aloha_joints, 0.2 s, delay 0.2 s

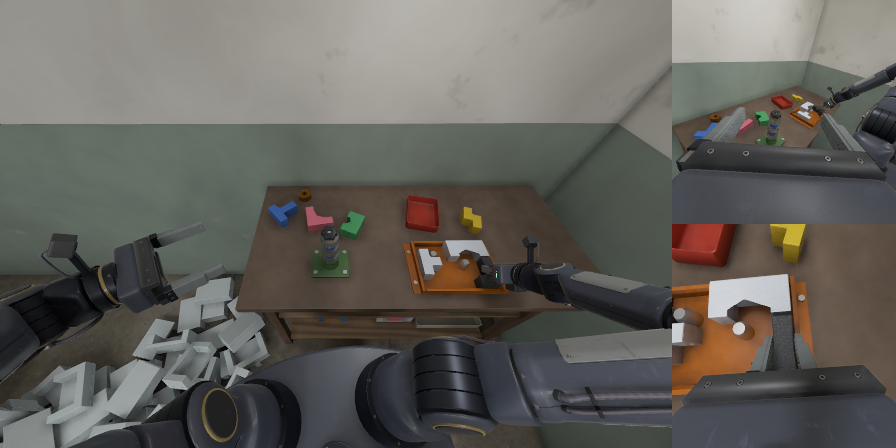R joints -70 -29 -127 116 4 8 111, 319 -545 46, 58 -10 -81, -16 -99 1, 29. L joints 20 -15 -13 132 63 80 60, 316 174 348, 45 -88 -13, -88 -46 10, 110. Torso joints 511. Camera 46 -14 700, 63 -10 -77, -17 -99 0
[0.353, -0.260, -0.234, 2.297, 1.100, 1.403, 1.055, 1.00, -1.230, -0.505, -2.213, 2.023, 0.073, 0.140, 1.934, 0.27, 0.511]

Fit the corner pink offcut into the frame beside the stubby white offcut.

[0.353, -0.259, -0.234, 2.297, 1.100, 1.403, 1.055, 1.00, -1.227, -0.495, -2.208, 2.024, 0.077, 0.146, 1.936, 0.36, 0.511]
